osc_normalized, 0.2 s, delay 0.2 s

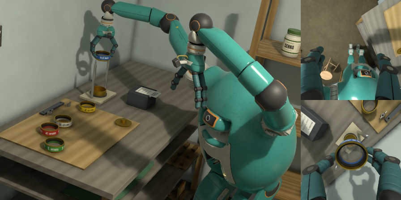R 258 -740 1035, 0 0 -100, 98 -21 0, 69, tips 0 -43 146, 12 43 147, -12 44 147. L 423 121 1205, 0 0 -100, 0 -100 0, 126, tips 0 75 145, 12 -74 147, -12 -74 147. Base. Camera 1378 1222 1774, -55 -74 -39, -83 53 15

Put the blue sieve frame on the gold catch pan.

[-0.002, -0.003, -0.275, 0.000, 0.000, 0.000, 0.14, 0.000, 0.000, 0.000, 0.000, 0.000, 0.000, 0.000, 0.000, 0.000, 0.000, 0.000, 0.000, 0.000, 0.000, 0.000, -1.00, 0.000, 0.000, 0.000, 0.000, 0.000, 0.000, 0.000, 0.000, 0.000, 0.000, 0.000, 0.000]
